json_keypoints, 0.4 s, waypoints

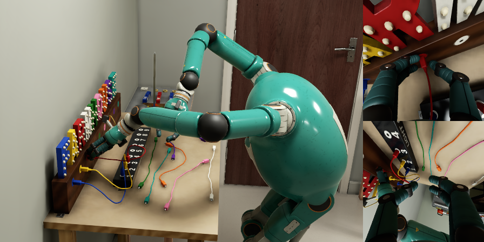R 466 216 991, 32 63 -71, -94 10 -33, 22, tips 0 -20 146, 12 19 147, -12 19 147. L 705 316 947, 72 0 -69, -30 -90 -32, 20, tips 0 20 145, 12 -15 146, -12 -19 147. Base. Camera 277 1858 1744, 7 -92 -39, -100 -9 3
{"right": {"points": [427.9, 140.7, 1076.5, 485.9, 213.6, 998.1, 446.7, 217.9, 984.2], "thumb": [0.0, -20.0, 145.5], "index": [11.5, 18.8, 146.9], "middle": [-11.5, 19.1, 146.7]}, "left": {"points": [618.5, 315.6, 1029.8, 698.9, 297.7, 940.2, 711.2, 333.9, 953.1], "thumb": [0.0, 20.3, 145.5], "index": [11.5, -15.2, 145.6], "middle": [-11.5, -19.1, 146.7]}, "base": [0.0, 0.0, 0.000]}

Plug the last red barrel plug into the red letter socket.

{"right": {"points": [427.7, 141.3, 1076.8, 486.1, 214.1, 998.5, 446.1, 218.5, 984.3], "thumb": [0.0, -19.3, 145.5], "index": [11.5, 19.6, 147.0], "middle": [-11.5, 19.4, 146.2]}, "left": {"points": [606.1, 315.7, 1072.2, 686.1, 296.5, 982.2, 699.4, 335.5, 996.1], "thumb": [0.0, 19.6, 145.5], "index": [11.5, -21.2, 147.6], "middle": [-11.5, -18.6, 146.7]}, "base": [-0.5, -0.1, 0.000]}
